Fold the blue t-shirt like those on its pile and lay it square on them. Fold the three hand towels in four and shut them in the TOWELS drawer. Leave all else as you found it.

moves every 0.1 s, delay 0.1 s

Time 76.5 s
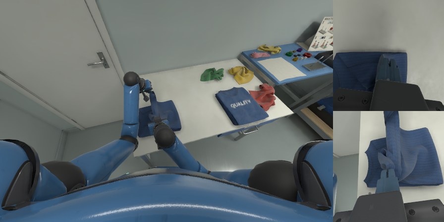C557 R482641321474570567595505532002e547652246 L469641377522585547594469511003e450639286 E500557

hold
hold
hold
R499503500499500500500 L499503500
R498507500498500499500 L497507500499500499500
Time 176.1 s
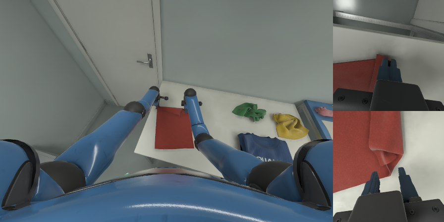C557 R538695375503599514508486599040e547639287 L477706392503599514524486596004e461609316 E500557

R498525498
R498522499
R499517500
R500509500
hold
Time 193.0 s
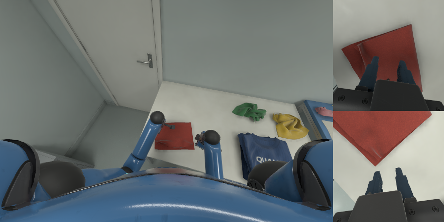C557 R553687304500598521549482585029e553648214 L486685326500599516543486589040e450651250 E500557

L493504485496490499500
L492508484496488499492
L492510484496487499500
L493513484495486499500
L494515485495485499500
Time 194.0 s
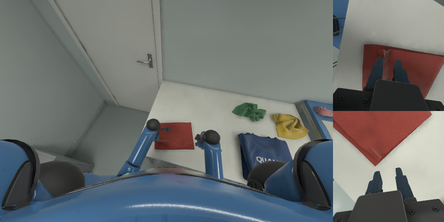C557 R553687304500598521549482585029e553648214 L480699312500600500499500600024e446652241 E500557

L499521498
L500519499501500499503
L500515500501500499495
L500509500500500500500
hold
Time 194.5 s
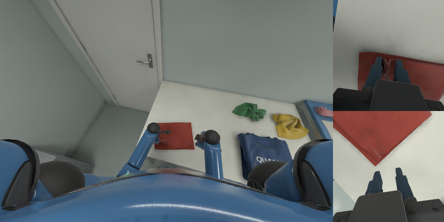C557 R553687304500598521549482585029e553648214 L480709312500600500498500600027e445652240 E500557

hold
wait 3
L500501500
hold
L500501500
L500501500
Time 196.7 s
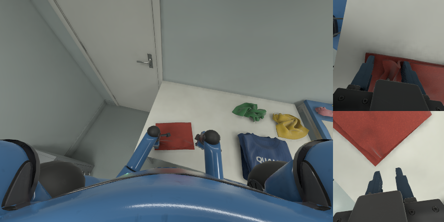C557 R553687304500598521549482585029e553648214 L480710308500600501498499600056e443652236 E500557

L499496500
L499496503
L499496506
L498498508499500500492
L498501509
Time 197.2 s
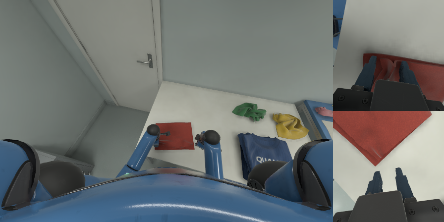C557 R553687304500598521549482585029e553648214 L479708309500600500498500600042e444652238 E500557

L499503506500500500492
L499504502
L499503500500500500492
hold
L500501500500500500497
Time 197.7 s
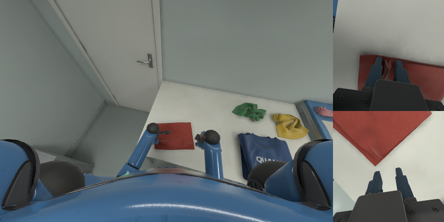C557 R553687305500598521549482585029e553648214 L479710312500600499498501600027e445652240 E500557

hold
hold
hold
L500503500
L500504500
L500505500
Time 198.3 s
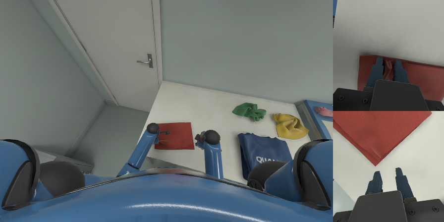C557 R553687305500598521549482585029e553648214 L479710312500600499498501600024e445652240 E500557

hold
hold
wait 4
L500504499500500501528
L500504497
L500504495
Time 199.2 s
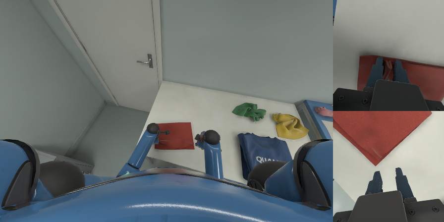C557 R553687305500598521549482585029e553648215 L479710312500600500498500600024e445652240 E500557

L500504493
L499504492
L499504492
L500504495
L500504497
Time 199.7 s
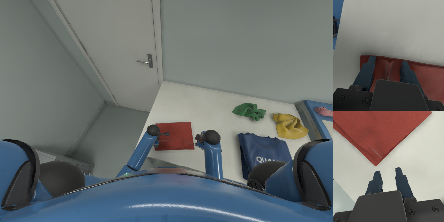C557 R553687305500598521549482585029e553648215 L479710309500600500498500600052e443652238 E500557

hold
hold
hold
R500500500500501500512 L500497498499501500497
R500500500500502501500 L500491499498501500508
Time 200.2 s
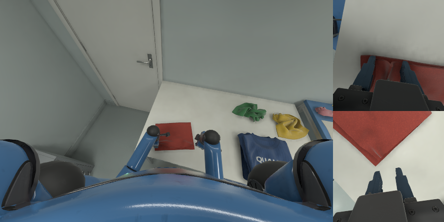C557 R553687305500598521549482585029e553648214 L479710309500600501498499600052e443652237 E500557

R500501500500503501500 L501486501
R501501500500503501500 L501483502500500500497
R501501500500503501500 L502483502
R500501500501503501500 L502484502
R500501500501504501500 L503488503500502500508
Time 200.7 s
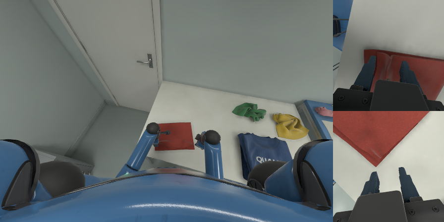C557 R553687305499598521554483582041e553648214 L480702309500600499499501600046e444652238 E500557

R500501500500504502500 L503491504500505500497
R500501500500505502500 L504492506501507501500
R500502500501505502500 L505492508502508501500
R500502500501505502500 L507492510502509501508
R500502500500506502500 L508491511503510502508
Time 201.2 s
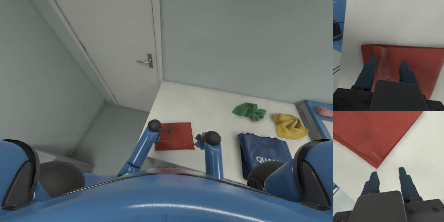C557 R553688304498597523562484577041e552647213 L482697312499600501511499599043e445652241 E500557

R499502500500507503500 L509491514503512502500
R499502500500507503500 L511492517503513502497
R500502500500507503500 L513492519503513502500
R500503500501508503500 L515492521503514501500
R499503499501509503500 L516493523504515502508
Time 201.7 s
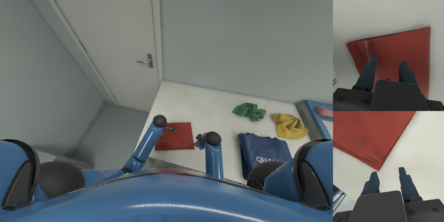C557 R553689305496597523572487568041e552647213 L488692321496600508534494594046e450652248 E500557

R499502499500509504500 L518493525504515502500
R499503500500509504500 L520494524504516502500
R499503500501509504500 L520495523504516502500
R499503500501509504500 L520497522504516502500
R499503500500510504500 L520498519504517502503
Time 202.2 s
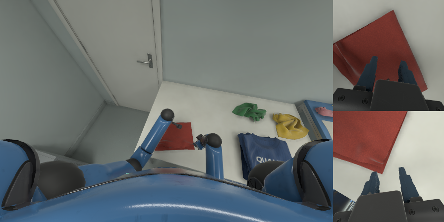C557 R552691304493596525584492554041e551647211 L498690334496599516560490579044e457649259 E500557

R499504500500510504500 L520499515503516503500
R499504500501509504500 L520500513502514504497
R499504500500509503500 L522501511501514505500
R499504500500509503500 L524502509500514505500
R499503501500508503500 L525503508500513505496
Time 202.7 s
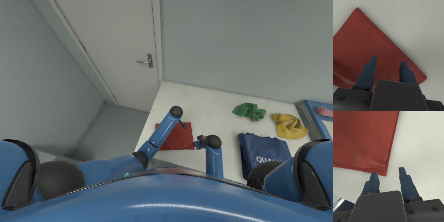C557 R552693305491596527593498538041e550646210 L510690342493598521581493558045e465646267 E500557

R499504501499507504500 L525504507500512505500
R498504501499507504500 L525505506501512504500
R498504500500507503500 L525505505501512504500
R498503500500506502500 L525505503500511504500
R498503501500506503500 L524505502500510504500
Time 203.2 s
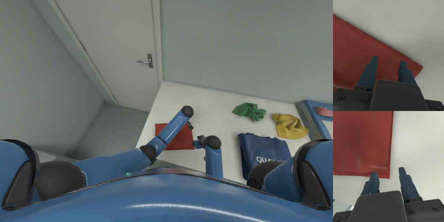C557 R551696305489595528597504525041e550646209 L524693346489597523593501537043e475641273 E500557

R498503501500505503500 L523506502501510503503
R498503501499505502500 L522506501500509503500
R498503501499505502500 L520505500500508503500
R498503501500504502500 L519505500500508502500
R499502501500504502500 L517506500500507502497
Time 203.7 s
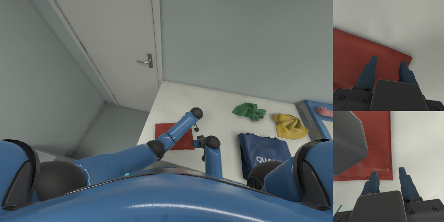C557 R550697305487595528598509515041e550646210 L536696346487596525598508521046e484635277 E500557

R499502501500504502500 L516505499500506502500
R498502501500503501500 L514504499501505502500
R498502500500502501500 L512504500501505501500
R499501500500502501500 L512504499500505501500
R499501500500503501500 L511504499500504501500
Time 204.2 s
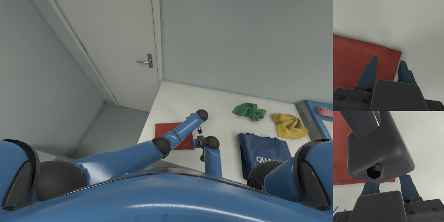C557 R549699306486595528599511509041e550646210 L544699346487595527599511510043e491629279 E500557

R499501501500503501500 L510504499500503502500
R499501501500502501500 L509503499500503501503
R500501500 L506501499
L502501500500501500500
L500500500
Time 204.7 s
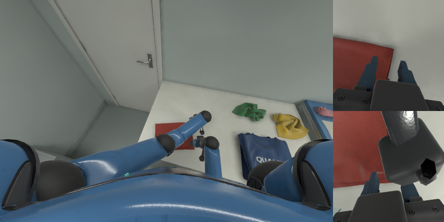C557 R549699306486595529599513506041e550646209 L548700346486595528599513505043e496625281 E500557

L499499500500500500503
L500500500500500500497
L500500500
hold
hold
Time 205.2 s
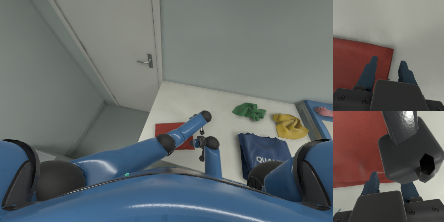C557 R549699306486595529599513506041e550646209 L548700346486595528599513505043e496624281 E500557

R499502500499500500500 L499502500
R498506500498500500500 L498505501
R497510500498500501500 L497509503
R497514500497500501500 L497512505
R497515500497500500500 L497513505499500500503
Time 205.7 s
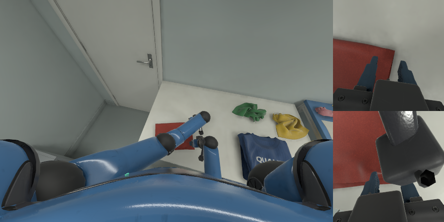C557 R548703306485595526599514505041e551647211 L547704347486595528599513505043e496624282 E500557

R497514500497500500500 L497512505
R497511499498500500500 L497509504
R498508500499500500500 L498506502
R499504500499500500500 L499503501500500500497
hold
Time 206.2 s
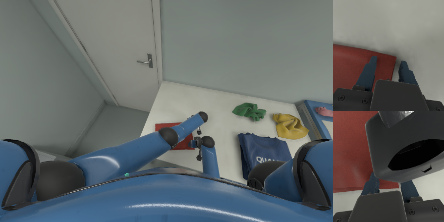C557 R546709306486596522599514505041e552647213 L546709349486595527599513505046e499618286 E500557

hold
L500500499500500500508
hold
hold
hold
hold
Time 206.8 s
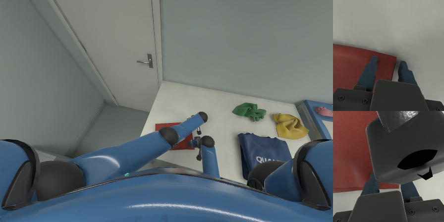C557 R546709306485597522599514505041e552648213 L546709349486595527599514505044e500617287 E500557

hold
L500499500500500500503
L500499500500500500503
L500500500500500500497
hold
hold
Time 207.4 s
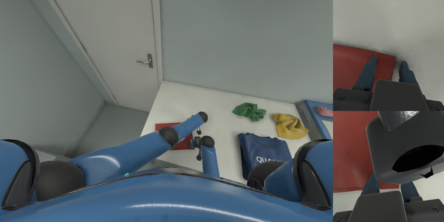C557 R546709306485597522599514505041e552648213 L546709349486595527599514505047e500617287 E500557

L500501500500500500508
R500501500 L499502501
R499502500 L499503501
R499503500 L499503501
R500503500 L500503501
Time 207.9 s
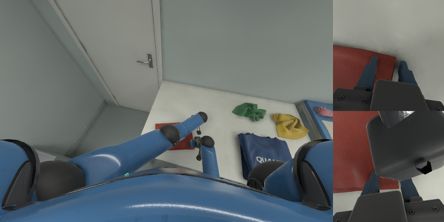C557 R546710306486596522599514505041e552648214 L546710349486595527599514505044e501615288 E500557

R500503501 L499503500500500500497
R500503501 L499503500500500500496
L499503500500500500508
hold
hold
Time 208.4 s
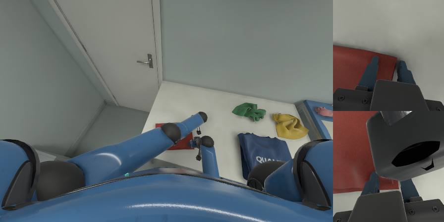C557 R546710307486597522599513505041e552648214 L546710350486595527599513505040e502612290 E500557

hold
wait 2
R500503501500500501497 L499503500500499500497
L499502500
hold
R500503501500500500496 L500502500500500501497
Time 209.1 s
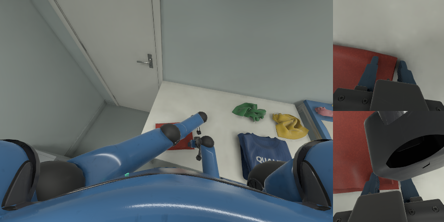C557 R546710307486597522599514504041e552648214 L546710350486595527599513505039e501614289 E500557

hold
R500503501500500501497 L499503500500500500497
hold
R499503501500500500497 L499502500500500500497
hold
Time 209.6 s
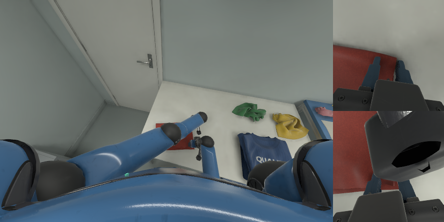C557 R546710307486596522599514504034e552648214 L546710350486595527599513505033e502612290 E500557

R500503501500500500497 L499503500500500500497
hold
R500503501500500500497 L499503500500500500497
hold
R500503501500500500497 L500503500500500500497
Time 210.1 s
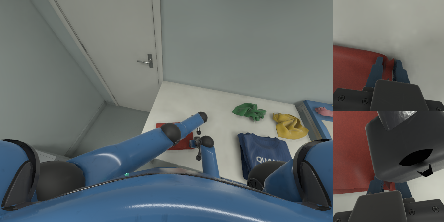C557 R546710307486597522599514504026e552648214 L545710350485595527599514505025e502612290 E500557

hold
R500503501500500500497 L500503500499500499497
hold
R501503500500500500497 L499504500500500500497
hold
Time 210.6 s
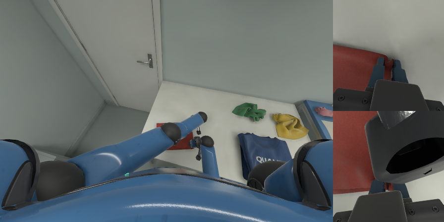C557 R546710307485596522599514504020e552648215 L545710350486595527599513505020e503612290 E500557

R501504500500500499497 L500504500500500500497
hold
R501504500499500500497 L500504500500500499497
hold
R502504500500500499497
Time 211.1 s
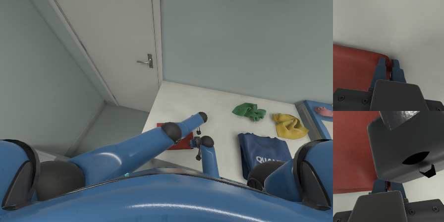C557 R546710307485596522599514504013e552648215 L546710350485595527599514505014e503612290 E500557

hold
hold
hold
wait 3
R501504500499500500495 L500504500500500500494
hold
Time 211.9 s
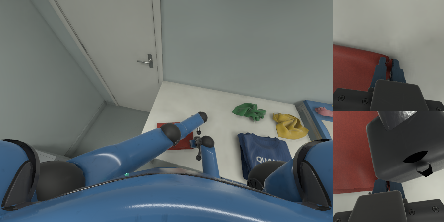C557 R546710307485596522599514504011e552648214 L545710350485595527599514505014e502613290 E500557

L500504500500500500494
L500503500499500499500e495508497
R501500500500500499500 L500501501
R500496500500500498497 L499497501500500498500
R499493500 L498493501500501498495
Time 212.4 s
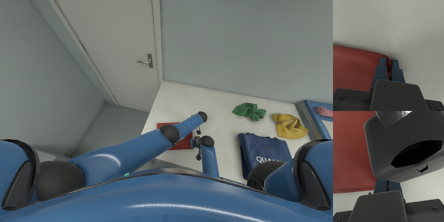C557 R546709307485596522599514504006e552648214 L545709350486595527599513505012e501614289 E500557

R497490500500500499497 L496490500500501498500
R497488500500500498500 L496488500499500497500
R496487499500500498500 L495487499499500497500
R494486500 L495486500499501497500
R494485500500501498500 L494485500500501497500
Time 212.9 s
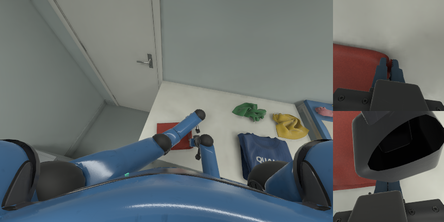C557 R544703306488597522599511504006e554648213 L543703350491596526600508504011e492627283 E500557

R493484500 L492484500499501497500
R490483500500500498500 L490484500499501496500
R487483500500500497500 L488483501499501496500
R484482500 L485483500499501496500
R481482500500500498500 L480482500499501495500
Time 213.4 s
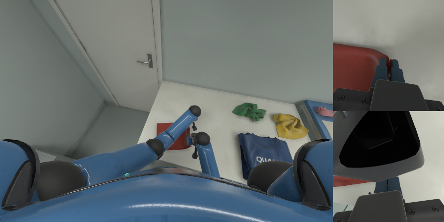C557 R539694306493597523600507503006e557648215 L538694350499597525600501502011e483634279 E500557

R476482500499501497500 L476482500499501495500
R472485500499501497500 L473485500499502495500
R470488500499500497500 L471489500498502494500
R469492500498500497500 L468493500498501494500
R467495500498501498500 L467496500499501494500
